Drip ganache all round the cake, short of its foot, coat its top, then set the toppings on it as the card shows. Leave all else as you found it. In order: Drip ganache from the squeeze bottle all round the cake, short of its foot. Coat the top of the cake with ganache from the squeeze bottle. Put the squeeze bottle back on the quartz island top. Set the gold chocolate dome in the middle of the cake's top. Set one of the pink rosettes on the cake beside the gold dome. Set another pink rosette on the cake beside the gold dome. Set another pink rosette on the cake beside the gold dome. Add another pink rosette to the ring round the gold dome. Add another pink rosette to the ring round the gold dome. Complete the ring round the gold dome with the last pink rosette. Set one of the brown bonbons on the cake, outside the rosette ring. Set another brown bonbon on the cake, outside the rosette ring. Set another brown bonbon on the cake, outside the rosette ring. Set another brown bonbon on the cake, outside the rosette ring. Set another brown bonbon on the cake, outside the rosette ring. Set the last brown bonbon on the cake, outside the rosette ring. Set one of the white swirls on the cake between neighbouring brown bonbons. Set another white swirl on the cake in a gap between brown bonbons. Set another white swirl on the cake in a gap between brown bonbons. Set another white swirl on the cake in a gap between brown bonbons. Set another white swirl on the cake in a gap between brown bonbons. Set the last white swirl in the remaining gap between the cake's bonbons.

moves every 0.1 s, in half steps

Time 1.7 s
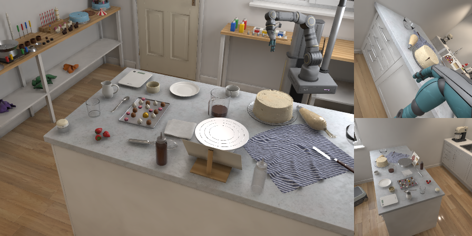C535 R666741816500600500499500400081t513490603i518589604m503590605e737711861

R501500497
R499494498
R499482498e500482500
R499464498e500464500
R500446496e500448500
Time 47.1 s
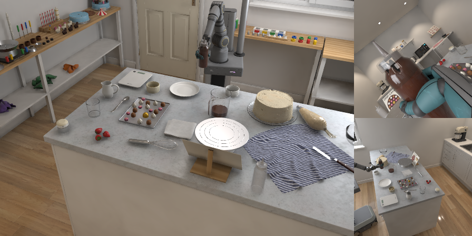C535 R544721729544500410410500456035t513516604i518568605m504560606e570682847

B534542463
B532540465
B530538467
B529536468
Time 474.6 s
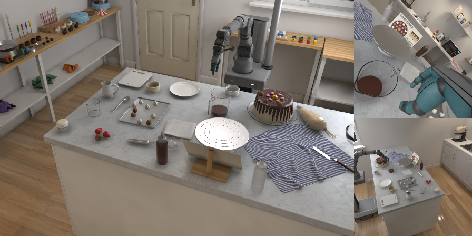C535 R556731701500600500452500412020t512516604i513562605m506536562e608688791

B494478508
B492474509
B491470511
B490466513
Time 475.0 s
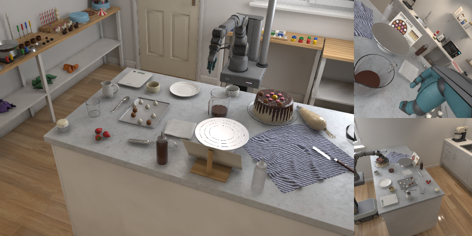C535 R551731706500600500455500411020t512516604i513562605m506536562e601688798

B489462514
B488459515
B487455517
B486451518
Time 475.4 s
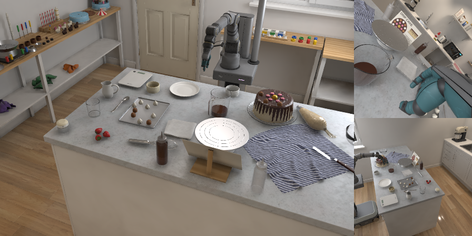C535 R543731714500600500459500409020t512516604i513562605m506536562e588688808

B485448519
B484445520
B484442521
B483439522
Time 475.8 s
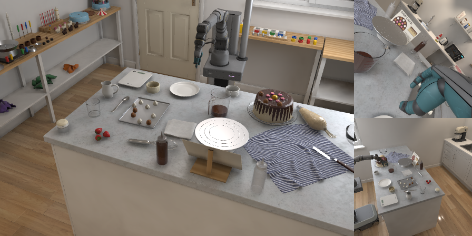C535 R531731724500600500464500407020t512516604i513562605m506536562e570688820

B482437524
B481434525
B481432525
B481431525
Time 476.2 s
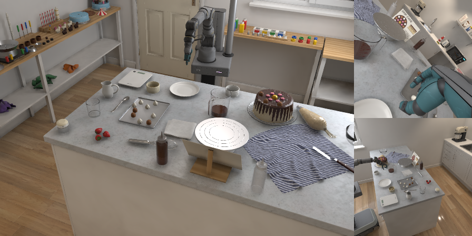C535 R516731735500600500471500404020t512516604i513562605m506536562e548688834

B481430526
B480428527
B479426527
B479426527
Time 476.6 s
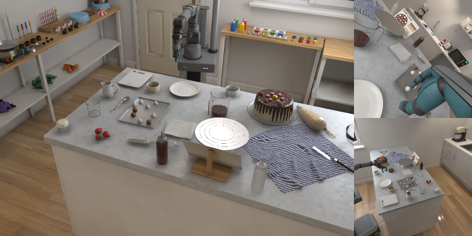C535 R498731746500600500479500402020t512516604i513562605m506536562e523688847

B479426527
B480426527
B480425527
R497500499 B479426527
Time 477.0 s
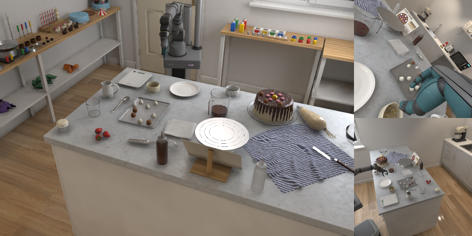C535 R479731755500600500486500401020t512516604i513562605m506536562e496688858

B479426527
B480427527
B480428527
B480430526
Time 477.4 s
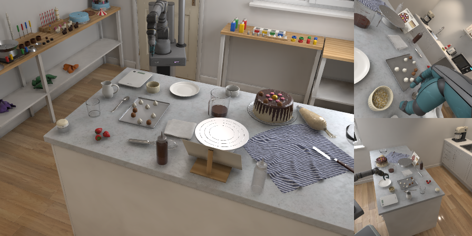C535 R460731763500600500494500400020t512516604i513562605m506536562e469688867

B481432525
B482434524
B482436524
B482438523
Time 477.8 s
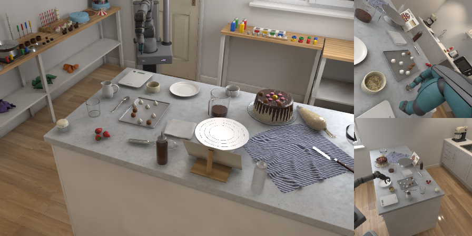C535 R442731769500600500502500400020t512516604i513562605m506536562e443688873

B483441522
B484443521
B485446520
B486450518
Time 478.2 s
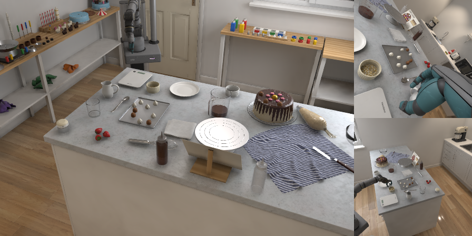C535 R426731773500600500508500400020t512516604i513562605m506536562e421688877

B487454517
B487457516
B488460515
B490464513
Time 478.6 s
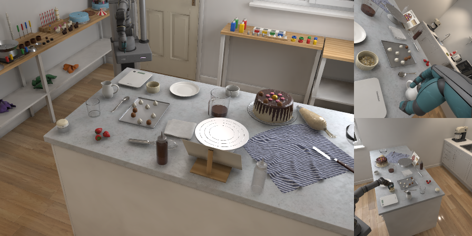C535 R414731776500600500513500401020t512516604i513562605m506536562e403688879

B491468512
B492472510
B493477509
B494481507
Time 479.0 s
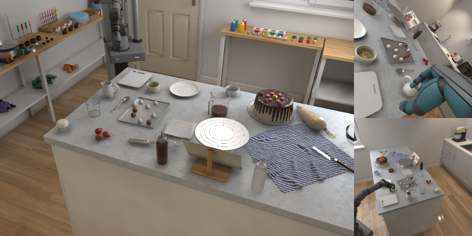C535 R405731777500600500516500401020t512516604i513562605m506536562e392688880

B495485505
B497490504
B499494502
hold
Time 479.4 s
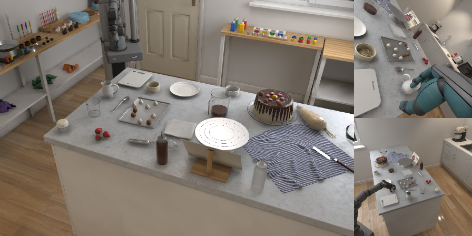C535 R402731777500600500517500401020t512516604i513562605m506536562e388688880

hold
hold
hold
B501498502
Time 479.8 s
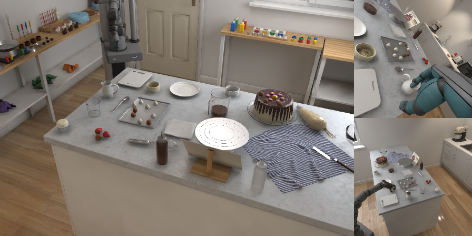C535 R402731777500600500517500401020t512516604i513562605m506536562e387688880

B502493505
B505487509
B507481514
B509475518
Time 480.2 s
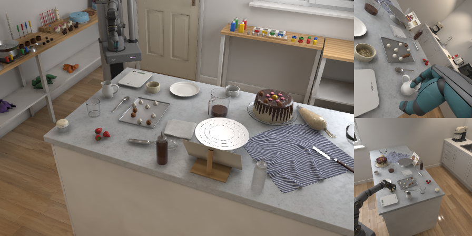C535 R402731775500600500520500402020t512516604i513562605m506536562e384688877

B511469522
B514464526
B516459530
B518455533
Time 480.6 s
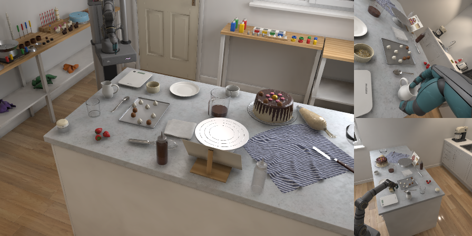C535 R401731768500600500527500404020t512516604i513562605m506536562e375688869

B520451536
B521446539
B523442542
B524440545
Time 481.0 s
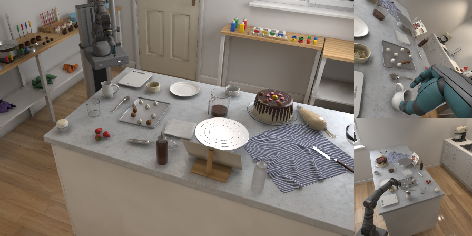C535 R399731756500600500538500407020t512516604i513562605m506536562e363688854

B526437547
B527435548
B527433549
B528431551
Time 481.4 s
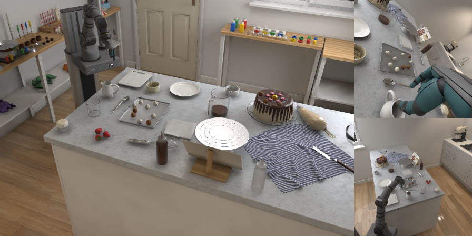C535 R400731742500600500550500414020t512516604i513562605m506536562e350688834

B528430552
B529430551
B529431551
B528431551
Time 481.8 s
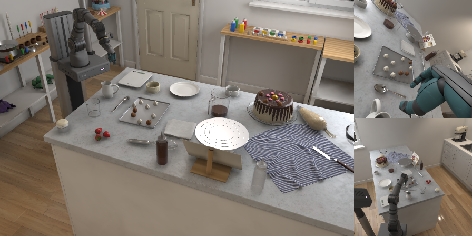C535 R403731727500600500563500422020t512516604i513562605m506536562e339688810

B527433550
B527434549
B526436547
B525439545
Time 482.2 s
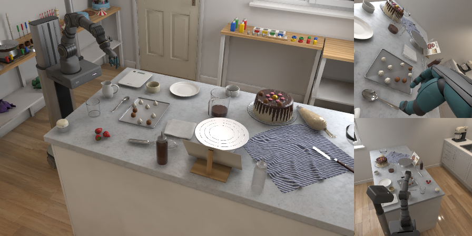C535 R407731714500600500574500432020t512516604i513562605m506536562e333688786

B523442543
B522445540
B520449537
B518454534
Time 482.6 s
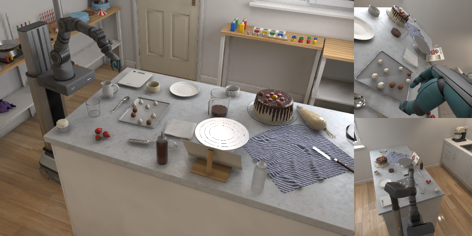C535 R413731703500600500581500442020t512516604i513562605m506536562e330688766

B516459531
B514463527
B512468523
B510474519
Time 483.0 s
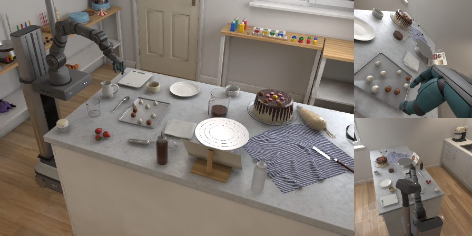C535 R417731696500600500586500449020t512516604i513562605m506536562e329688752

B508480515
B506485511
B503491506
hold
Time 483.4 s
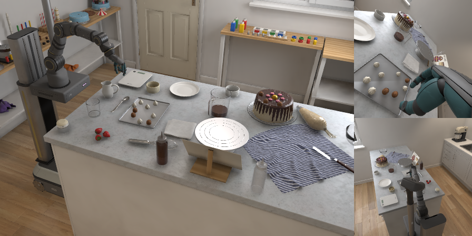C535 R419731693500600500587500452020t512516604i513562605m506536562e330688747

hold
hold
hold
hold
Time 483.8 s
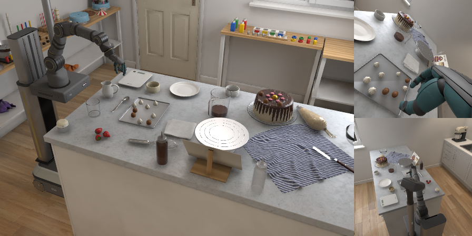C535 R419731694500600500587500452020t512516604i513562605m506536562e330688747

R515516489t500499500i500501500
R531534482
R550560469
R563582463
